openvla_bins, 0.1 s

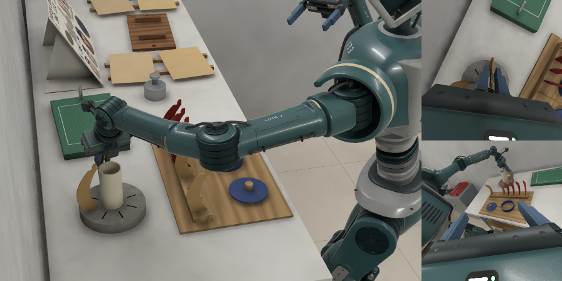R 274 -331 1903, -60 68 -41, -72 -25 65, 110. L -275 47 1711, -23 53 82, 87 -26 42, 14. Base. Camera 1161, 3 -82 -57

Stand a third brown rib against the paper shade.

128 128 128 128 128 128 255 129 122 122 128 128 128 32 128 128 128
